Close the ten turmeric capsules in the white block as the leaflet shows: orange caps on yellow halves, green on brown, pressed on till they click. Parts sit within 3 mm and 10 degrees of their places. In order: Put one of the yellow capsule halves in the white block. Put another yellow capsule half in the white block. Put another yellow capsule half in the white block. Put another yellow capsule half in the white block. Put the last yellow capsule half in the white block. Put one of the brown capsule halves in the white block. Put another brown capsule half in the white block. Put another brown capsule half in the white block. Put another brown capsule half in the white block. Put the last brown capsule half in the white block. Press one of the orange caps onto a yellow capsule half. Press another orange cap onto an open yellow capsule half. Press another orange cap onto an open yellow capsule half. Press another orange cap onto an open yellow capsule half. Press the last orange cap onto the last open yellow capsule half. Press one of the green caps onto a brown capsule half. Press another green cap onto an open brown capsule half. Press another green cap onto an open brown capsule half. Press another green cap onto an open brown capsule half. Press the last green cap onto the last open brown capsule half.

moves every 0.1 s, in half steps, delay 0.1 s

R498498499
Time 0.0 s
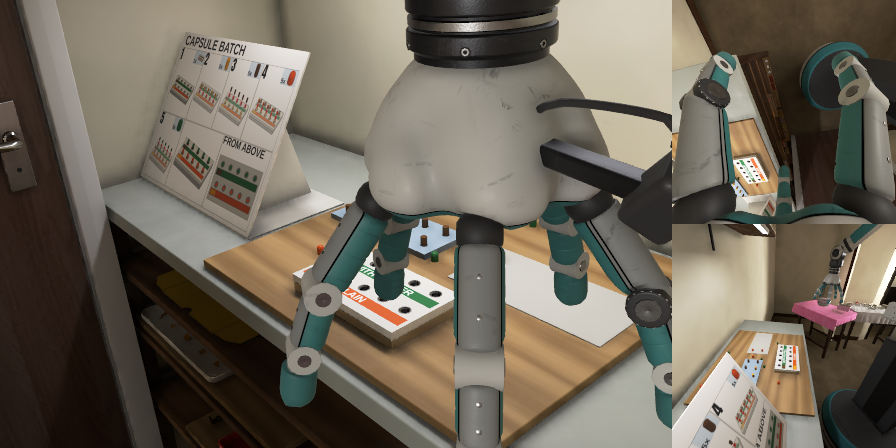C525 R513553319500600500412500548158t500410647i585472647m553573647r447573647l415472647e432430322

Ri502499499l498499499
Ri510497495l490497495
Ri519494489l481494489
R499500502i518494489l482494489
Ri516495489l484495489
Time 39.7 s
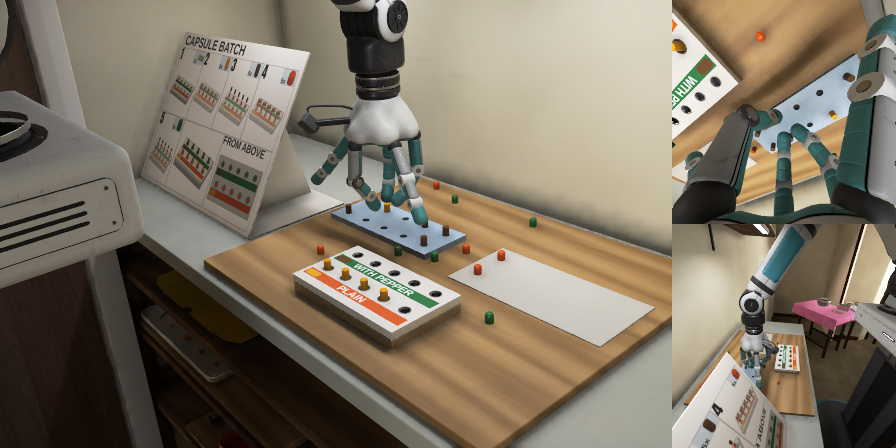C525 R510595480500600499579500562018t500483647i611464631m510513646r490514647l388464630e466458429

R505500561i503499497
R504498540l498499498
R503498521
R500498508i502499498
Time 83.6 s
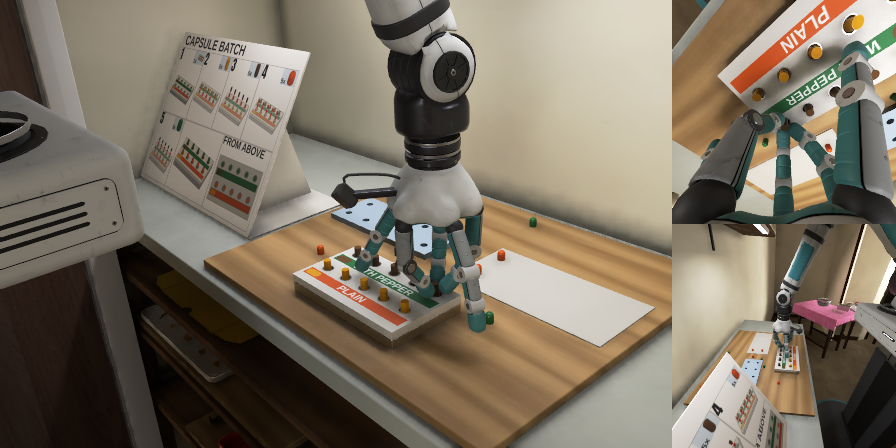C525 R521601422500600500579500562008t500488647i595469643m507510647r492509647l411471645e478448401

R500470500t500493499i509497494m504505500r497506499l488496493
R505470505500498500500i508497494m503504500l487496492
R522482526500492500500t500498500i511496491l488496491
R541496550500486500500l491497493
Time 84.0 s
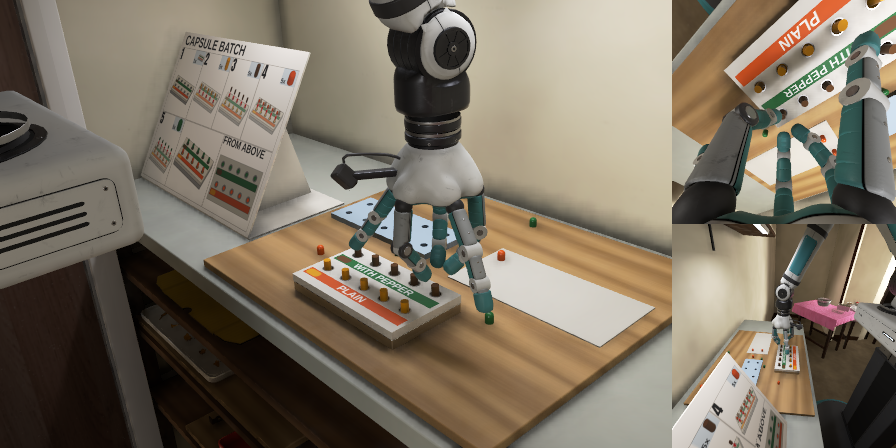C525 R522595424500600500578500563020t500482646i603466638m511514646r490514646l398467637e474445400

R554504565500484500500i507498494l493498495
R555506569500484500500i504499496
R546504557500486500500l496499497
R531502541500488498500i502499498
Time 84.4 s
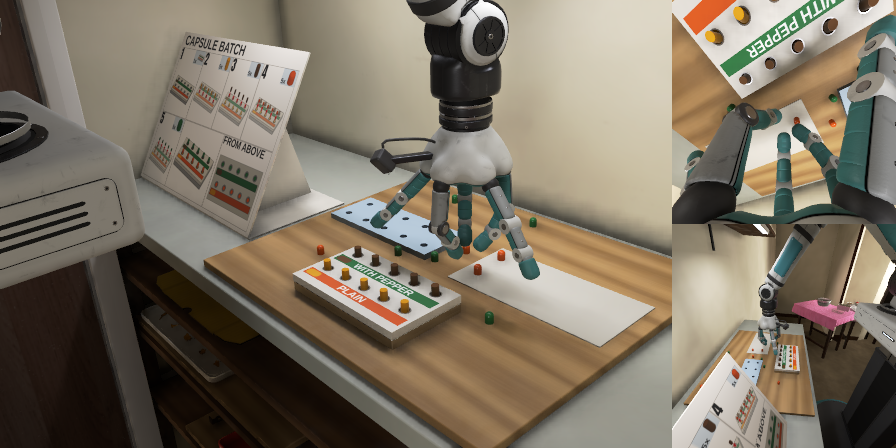C525 R534596439499600500569501572020t500482646i610464632m511515646r489515646l389464631e479453408

R519500521i504499496
R508500508i504499496
R503500503502498500500
R500498500
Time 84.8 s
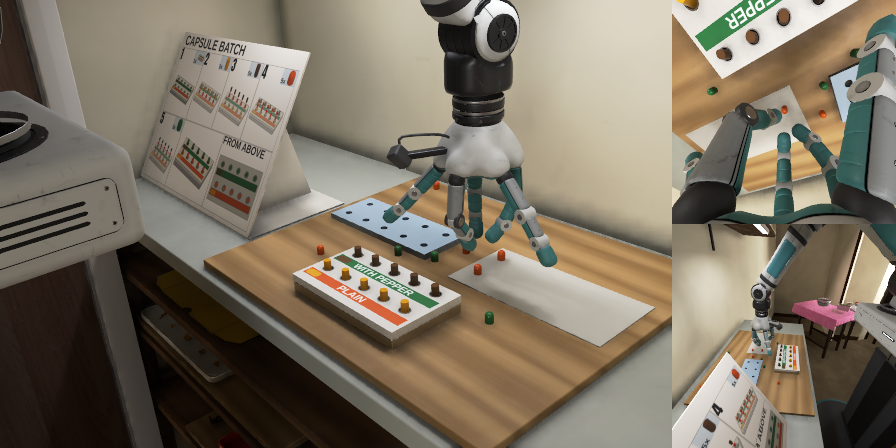C525 R537597443500600500567500575021t500482646i611464631m511515646r489515646l388464630e481456409

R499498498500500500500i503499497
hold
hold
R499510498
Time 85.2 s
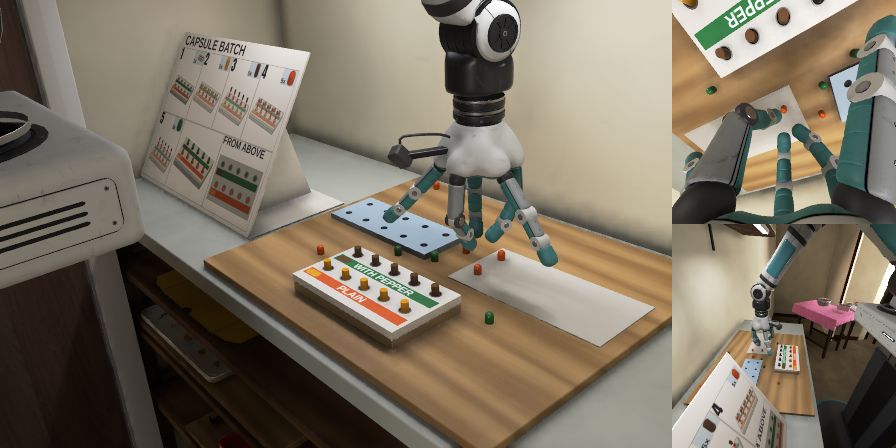C525 R537597442500600500567500575021t500482646i611464631m511515646r489515646l388464630e481456409

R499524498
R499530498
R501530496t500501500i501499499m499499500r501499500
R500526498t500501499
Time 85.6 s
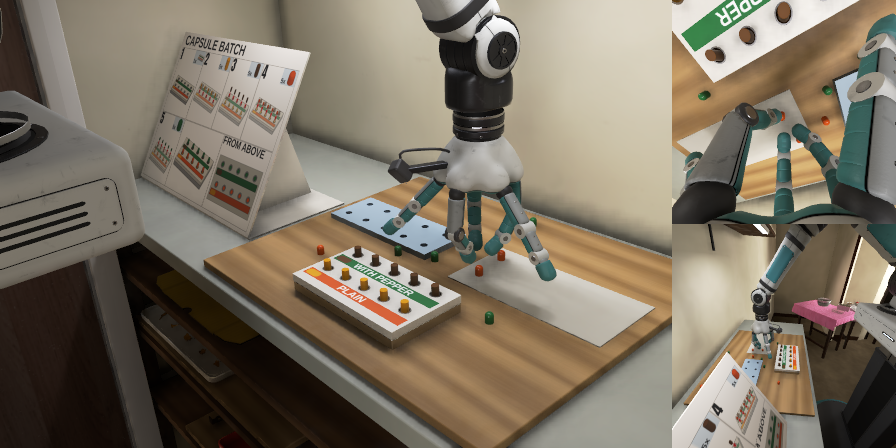C525 R537602442500600500567500575020t500482646i611464631m511515646r489515646l388464630e482458410

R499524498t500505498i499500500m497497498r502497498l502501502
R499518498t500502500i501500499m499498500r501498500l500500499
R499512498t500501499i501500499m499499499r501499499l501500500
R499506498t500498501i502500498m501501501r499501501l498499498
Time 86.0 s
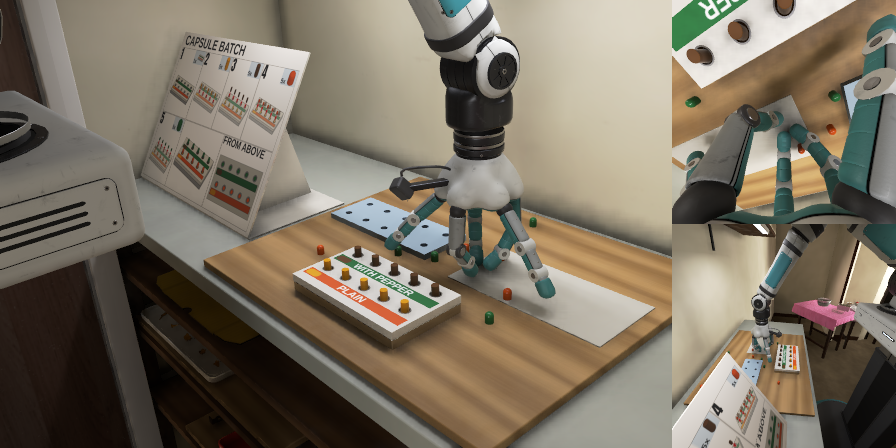C525 R537607442500600500567500575015t500485646i612463630m509513646r491513646l389464630e485462412

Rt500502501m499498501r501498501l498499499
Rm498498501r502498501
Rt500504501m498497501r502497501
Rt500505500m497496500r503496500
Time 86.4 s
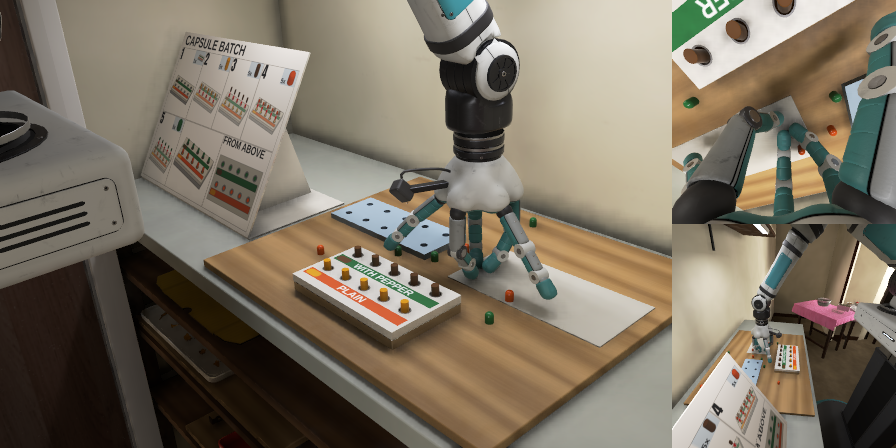C525 R537607442500600500567500575012t500486647i612464629m508511647r492511647l387463629e485462412

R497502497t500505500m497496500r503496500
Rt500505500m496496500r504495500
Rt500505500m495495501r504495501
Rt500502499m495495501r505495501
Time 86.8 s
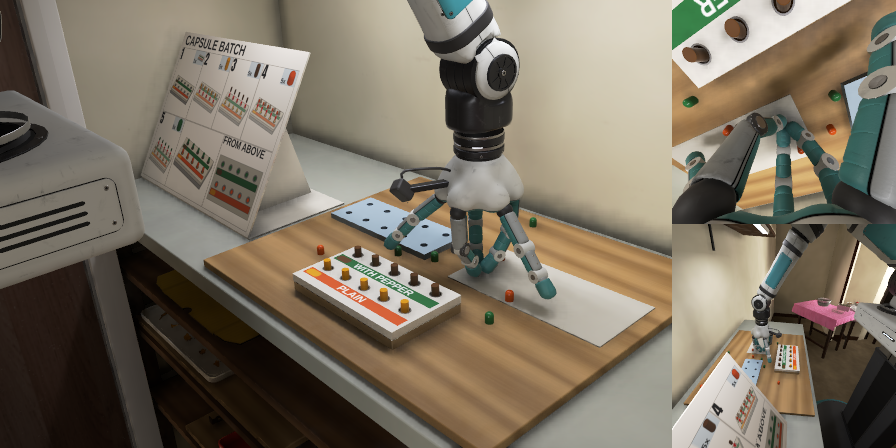C525 R537607442501600500567499575002t500492647i613464629m507507648r494507648l388464630e485462412

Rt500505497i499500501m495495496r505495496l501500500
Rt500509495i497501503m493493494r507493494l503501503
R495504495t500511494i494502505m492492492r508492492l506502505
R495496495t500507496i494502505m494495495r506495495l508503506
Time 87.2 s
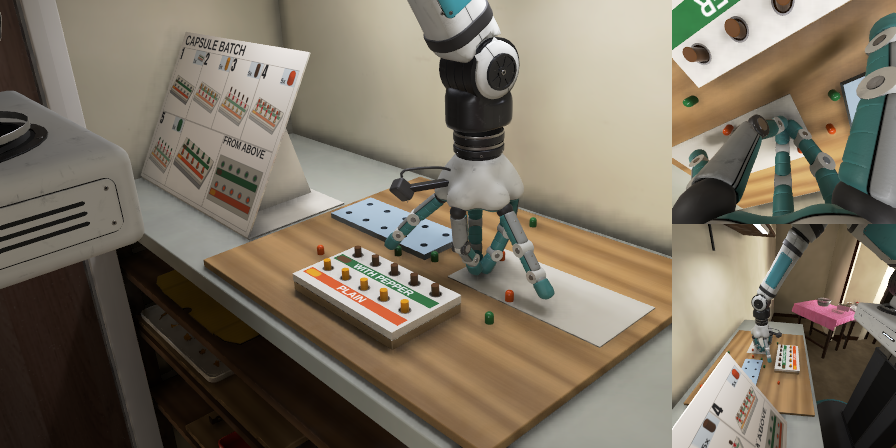C525 R537607442500600500567499575000t500495646i610464631m506505648r494505648l392465634e485462412

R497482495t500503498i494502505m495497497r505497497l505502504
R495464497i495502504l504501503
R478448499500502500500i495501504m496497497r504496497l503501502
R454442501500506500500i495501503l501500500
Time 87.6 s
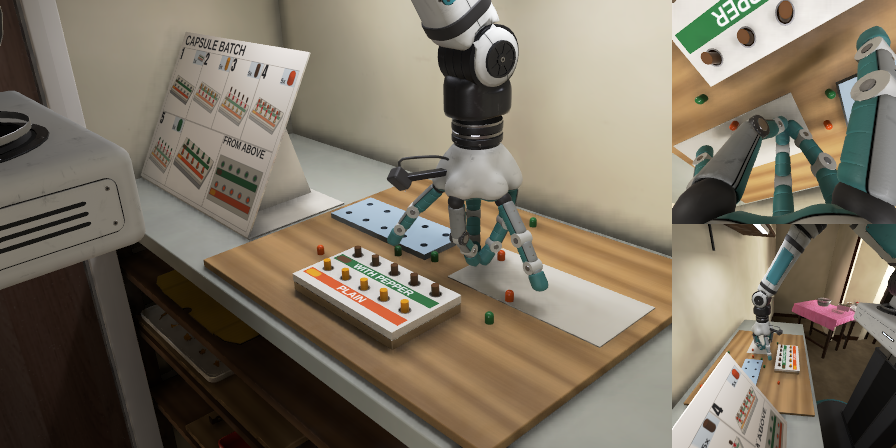C525 R536602442500600500567500574000t500494646i604466636m506506648r494506648l398467638e483459411

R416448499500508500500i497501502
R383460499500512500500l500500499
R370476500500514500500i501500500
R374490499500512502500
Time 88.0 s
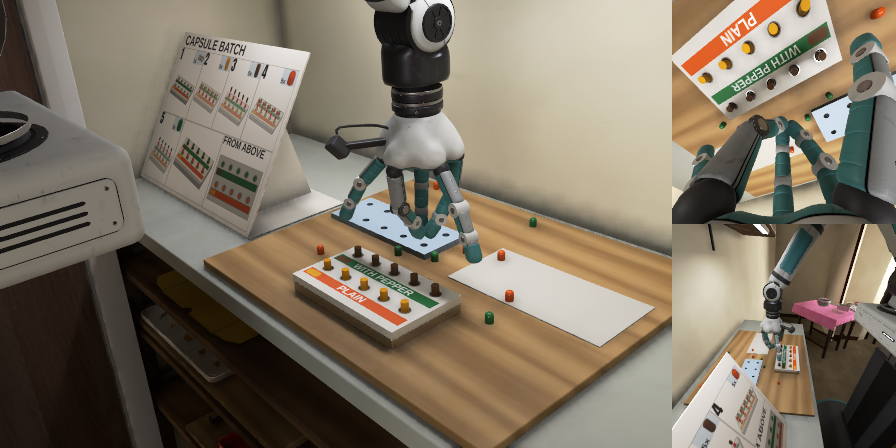C525 R512592442501600500573499568000t500494646i601467638m507506648r494506648l399467638e467444409

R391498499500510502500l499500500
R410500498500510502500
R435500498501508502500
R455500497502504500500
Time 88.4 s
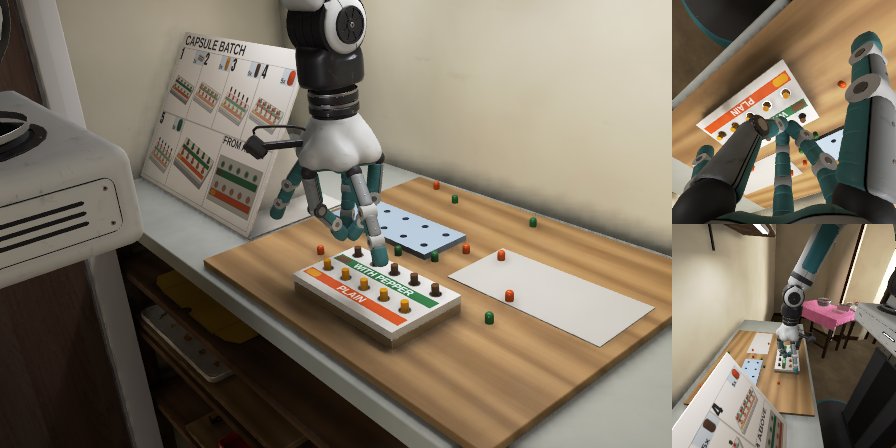C525 R492592443500600500578500563000t500494646i602467638m507506648r494506648l398467638e458439410

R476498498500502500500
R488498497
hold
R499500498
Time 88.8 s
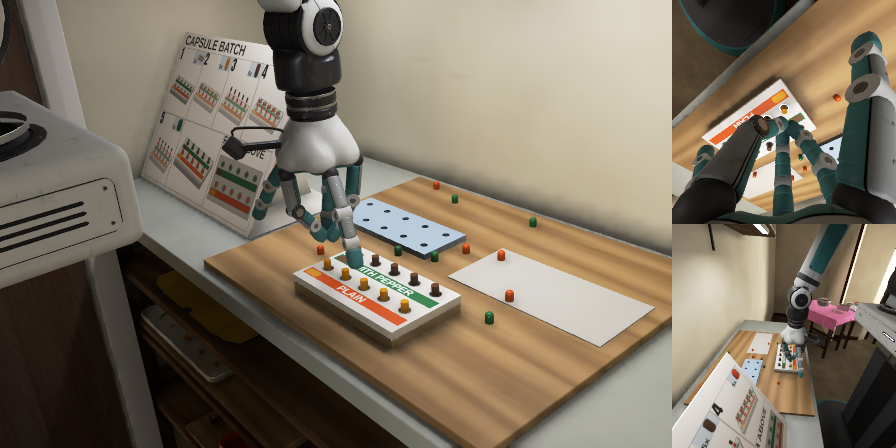C525 R488592443501600500578500562000t500494646i602467638m507506648r494506648l398467638e456438410

hold
hold
hold
R510498494t500502499i501500499m497497498r503498498l499500499
R526500488t500496500i505498496m500502498r500502498l495498496
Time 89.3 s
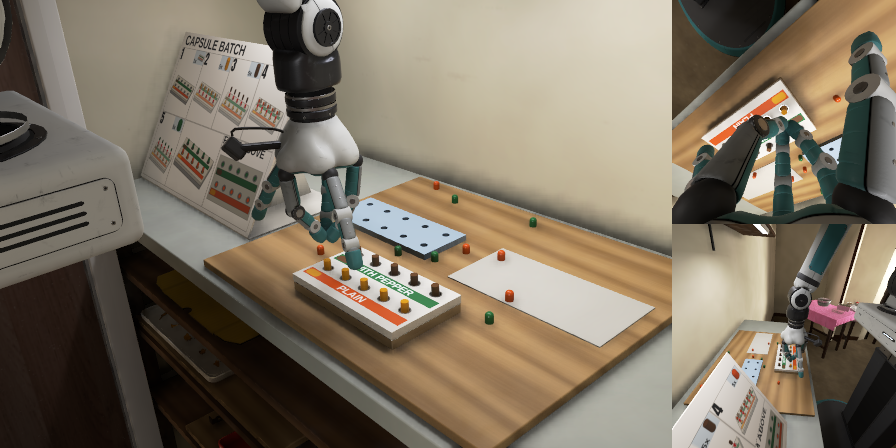C525 R489592443500600500578500562000t500494646i602467638m507506648r494506648l398467638e457438410

R559502478t500489501i510497492m504507499r496508499l490497493
R593502466t500488500i510497492m505509499r495509499l491497493
R620504458i507498494m504507500r496507500l493498494
R627508455m501504500r498504500
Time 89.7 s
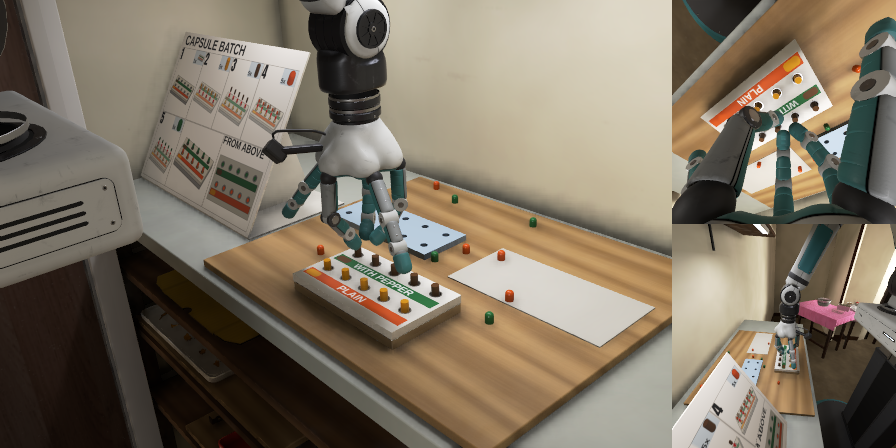C525 R504593438500600500578500562015t500484646i611464631m510512646r490512647l390464631e463440408

R624510457m500502500
R615510459
R599510465
R582510471
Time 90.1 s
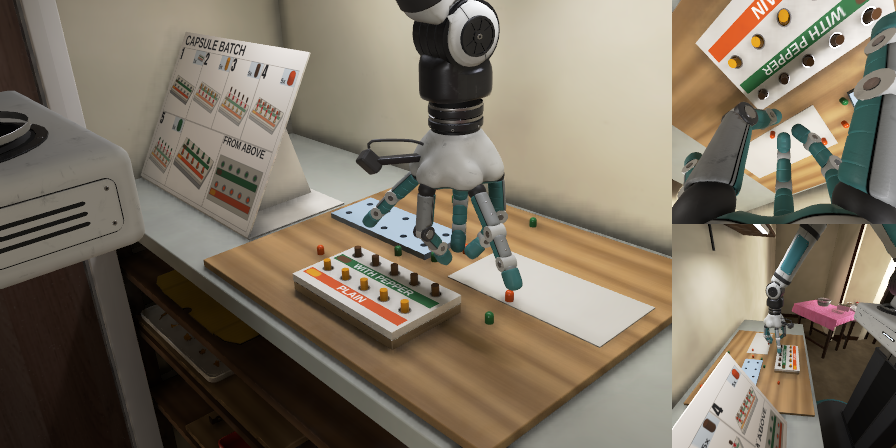C525 R533595428500600500578500562020t500482646i613464629m511515646r489515647l387464629e479450402

R559506480
R538502487
R520500493
R509500496
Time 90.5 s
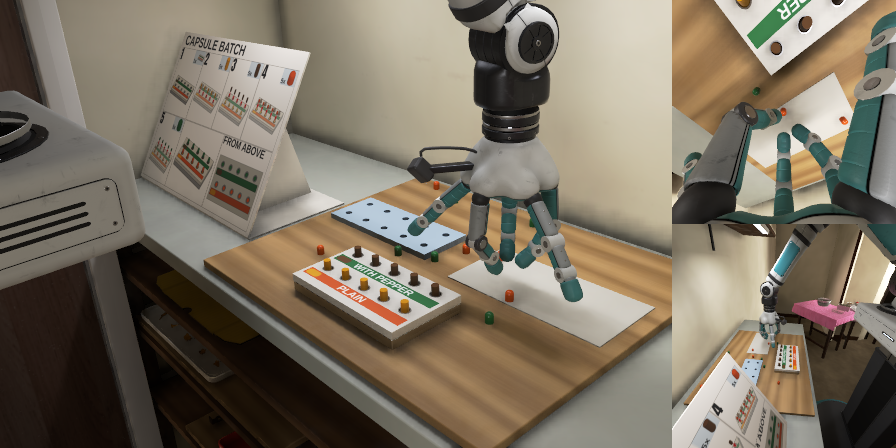C525 R542597425500600500578500562020t500482646i613464629m511515646r489515647l387464629e483454401

hold
hold
hold
R499498498
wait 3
R498512500
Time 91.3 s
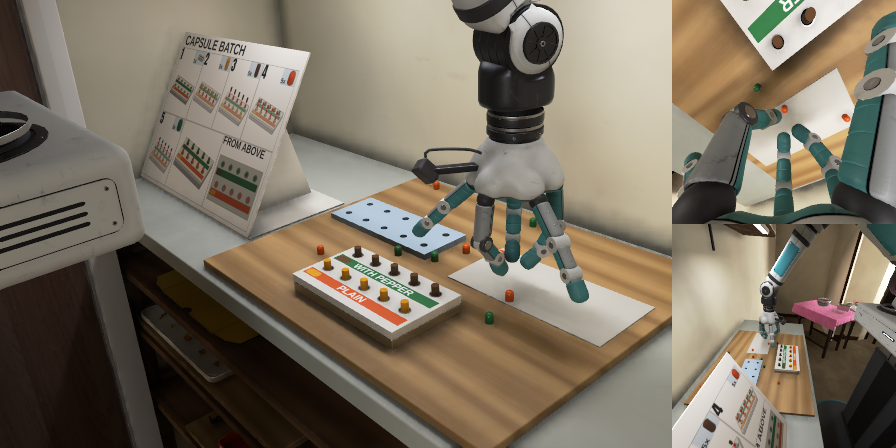C525 R543597425500600500578500562020t500482646i613464629m511515646r489515647l387464629e484454400

R498524500502500500500
R499530498
R499528498t500501500m499499500r501499500
R499528498t500500501m500499500
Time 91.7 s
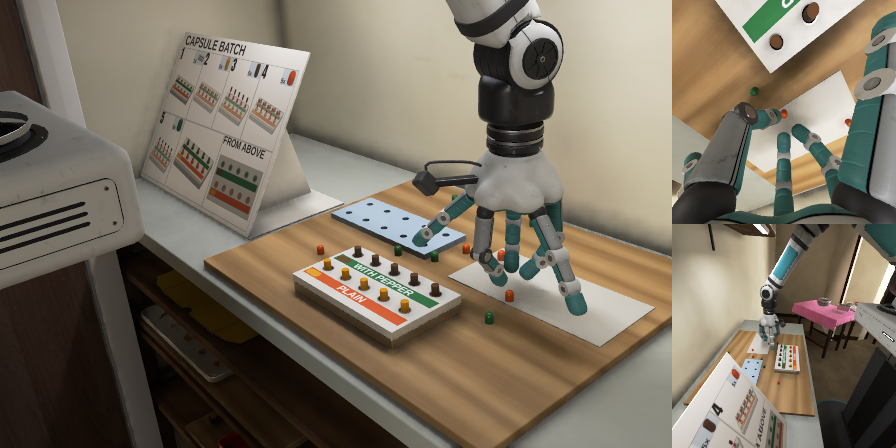C525 R543602425500600500578500562020t500482646i613464629m511515646r489515647l387464629e487458401

R500524500t500503498i498501502m498497498r502497498l502500502
R498518500t500501500i500499500m500499500r501499500l500499500
R498510500t500504500i500499500m498497500r502498500l500499500
R499504498t500502501i501500499m498498501r502498501l499500500
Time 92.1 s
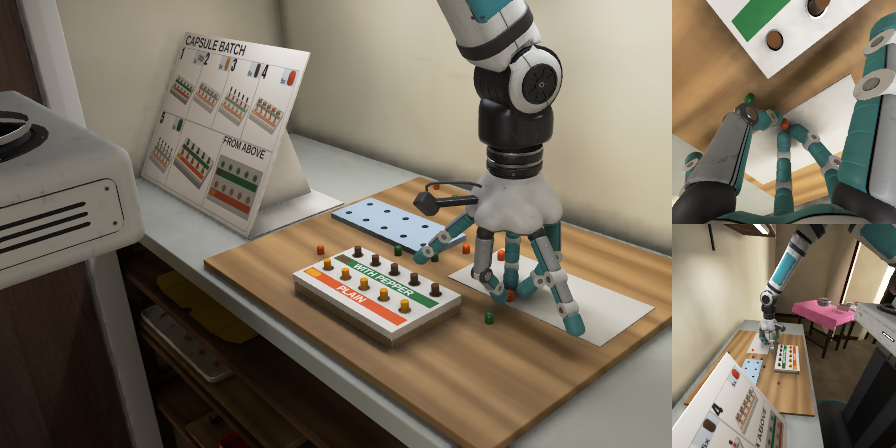C525 R543607425500600500578500562016t500484646i613463629m510513646r490513646l387463629e489461402

R497502497t500504500m497497500r503497500
Rt500504500m497496500r503496500
Rt500504500m497496500r503496500
Rt500501500m500499500r500499500
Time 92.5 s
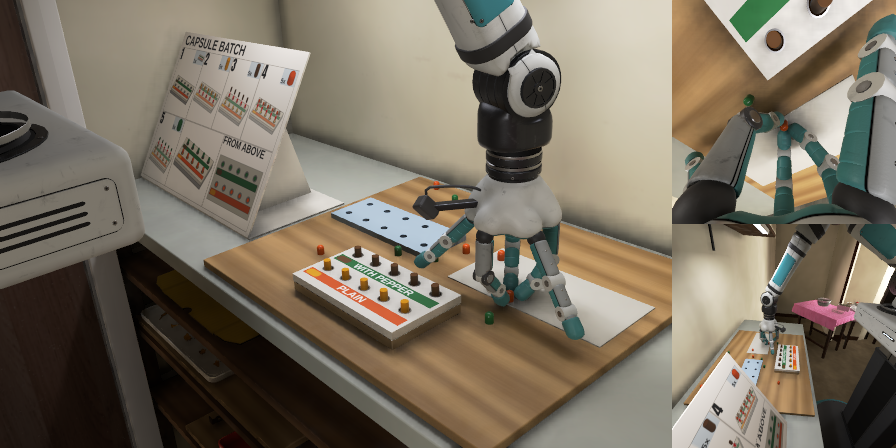C525 R543607425500600501578499562009t500487647i611464631m507510647r493510647l388464630e489461402

Rt500504497i501499499m498497497r502497497l501500500
Rt500507495i498500502m496495496r504495496l503501503
Rt500508495i495501505m496494496r504494496l506502505
Ri492502506l506502505
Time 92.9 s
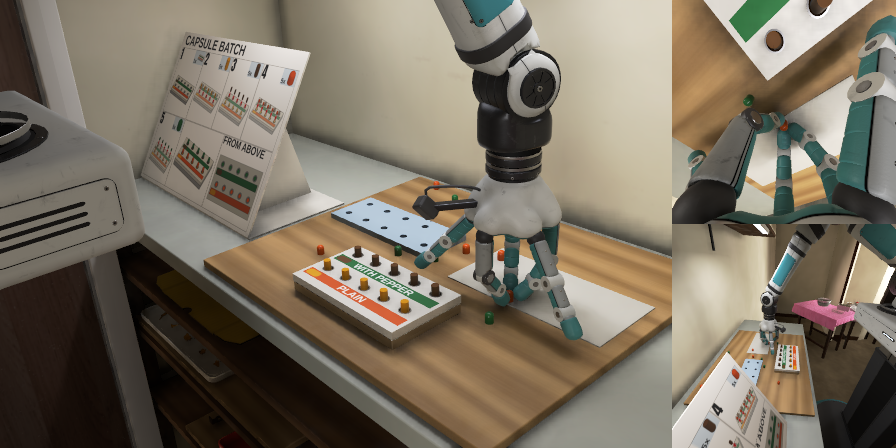C525 R543608425500600501578499562008t500488646i611464631m507510646r493509646l391464632e489461402

R499498498t500508496i493503506r504494496l506502505
R499492498i495502504l506502505
R499476498i498501501
R496462499
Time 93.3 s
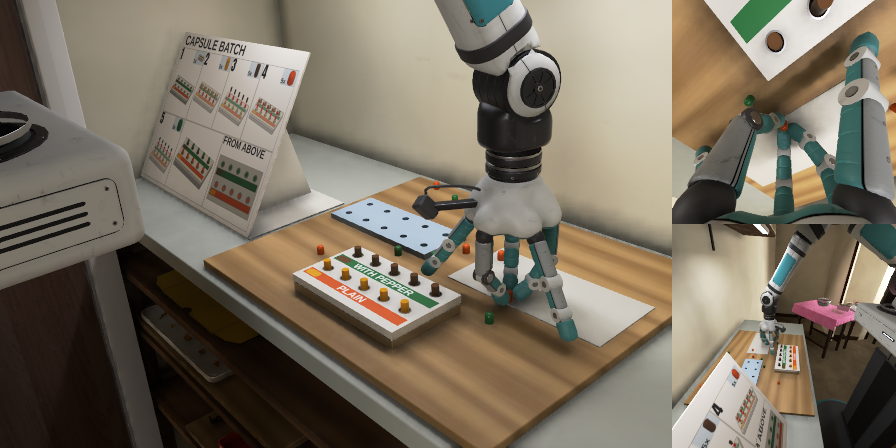C525 R543607425500600501578500562007t500488646i601467639m507510646r493509646l397467638e489461402

R482448506
R460444513i496501502m496494496
R428448523i494502503
R399460532
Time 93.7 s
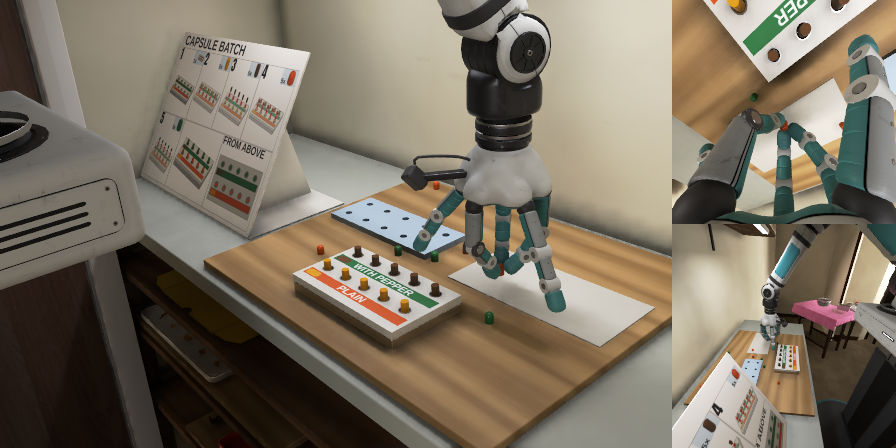C525 R539597426500600501578499562007t500488646i599468640m507510646r493509646l400467640e482453401

R381476538i494502503
R377490539i494502503r504495497
R382498536500502502500
R390500534
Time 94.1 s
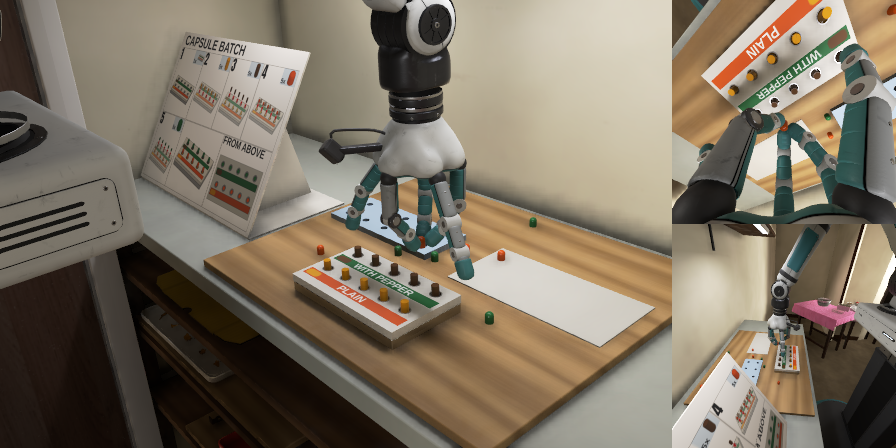C525 R515592434501600500578499562007t500488646i592470644m507509646r493509646l400467640e468443405

R406498528
R424498522
R445498515
R464498512
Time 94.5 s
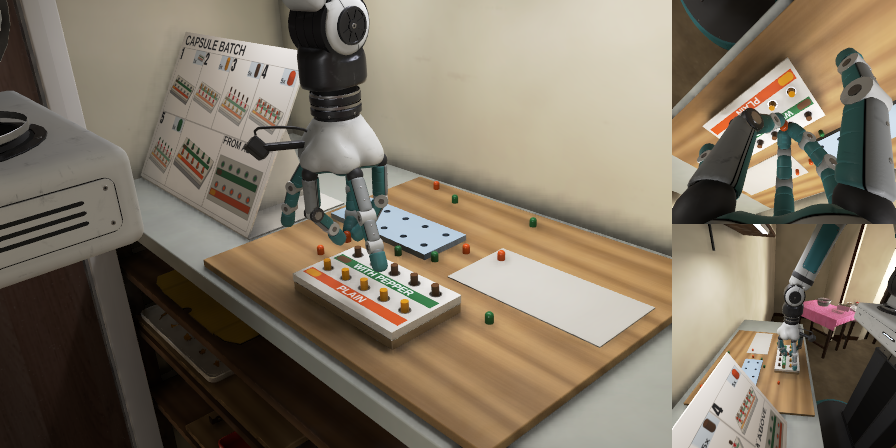C525 R494592441500600500579500561007t500488646i589471645m507509646r493510646l400467640e459439409

R480500505
R490500500
hold
hold
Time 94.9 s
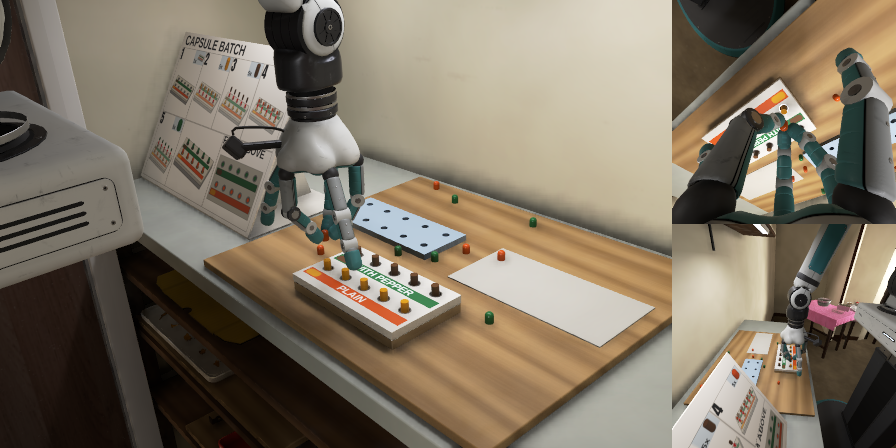C525 R488592443500600500579500561007t500488646i589471645m507509646r493510646l400467640e456438410

hold
R500498498
hold
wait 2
R500508498
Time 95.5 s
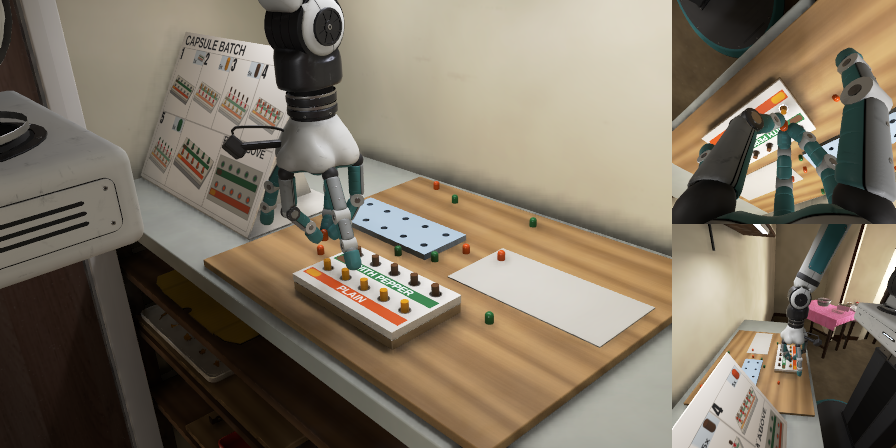C525 R488592443500600500579500561007t500488646i589471645m507509646r493510646l400467640e456438410

R500520498
R500524498
R500524498
R499522498
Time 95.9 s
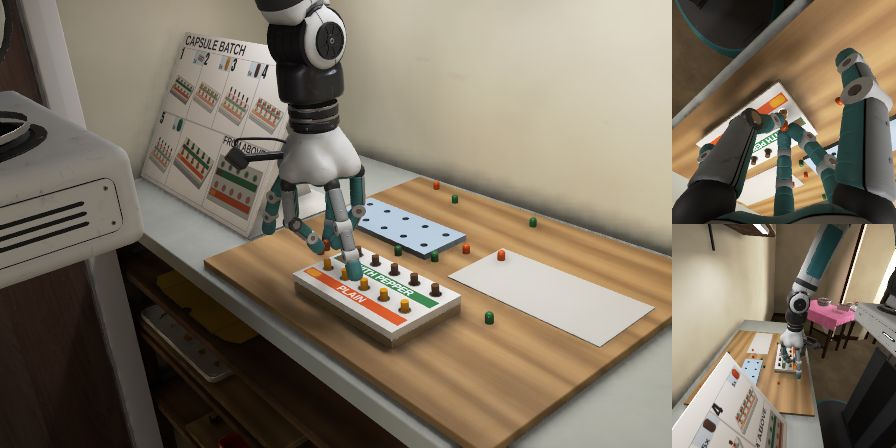C525 R489596443500600500579500561007t500488646i589471645m507509646r493510646l400467640e459440412

R499520498
R500514498
R501508496
R501504496
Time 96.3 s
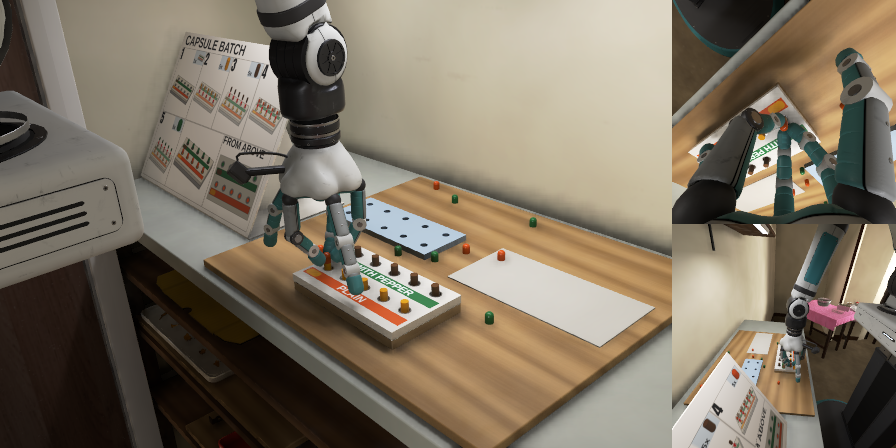C525 R489600443500600500579500561007t500488646i589471645m507509646r493510646l400467640e461444415

hold
hold
Rm496495497r503494496
hold
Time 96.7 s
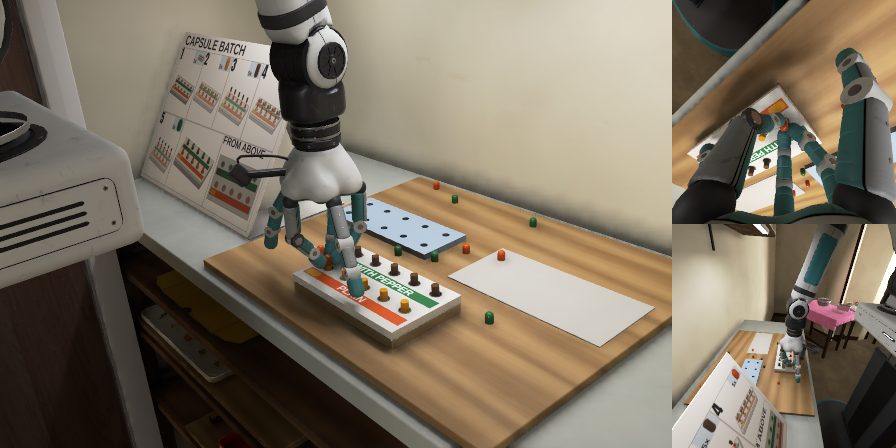C525 R489601443500600500579500561007t500488646i589471645m507509646r493510646l400467640e462444415

Rt500511493i502499499m495493495r505491494l499500499
R499502498t500519488i504499498m491486490r510486490
R499506498t500524483i502499499m488482486r513482486l500500499
R500508498m488482486l503501502
